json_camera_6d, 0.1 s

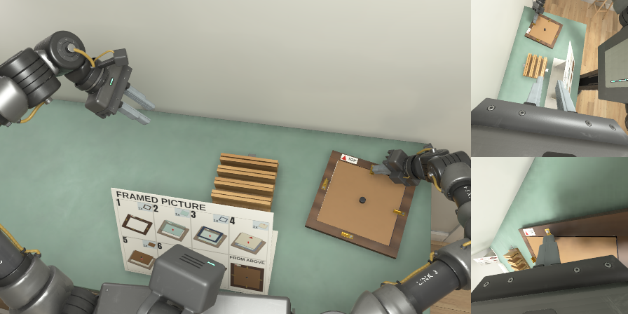R 426 38 1359, -47 7 88, 71 62 33, 0. L -191 -95 965, 64 45 62, -19 88 -44, 26. Camera 1295, -10 -46 -88
{"right": {"position": [0.426, 0.038, 1.359], "rotation": [0.525, -0.781, 0.339, 0.712, 0.621, 0.327], "gripper": 0.000}, "left": {"position": [-0.191, -0.095, 0.965], "rotation": [0.744, -0.158, -0.649, -0.193, 0.879, -0.436], "gripper": 0.026}}

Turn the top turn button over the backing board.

{"right": {"position": [0.419, 0.040, 1.359], "rotation": [0.524, -0.780, 0.342, 0.712, 0.621, 0.327], "gripper": 0.000}, "left": {"position": [-0.191, -0.095, 0.965], "rotation": [0.744, -0.158, -0.649, -0.193, 0.879, -0.436], "gripper": 0.026}}
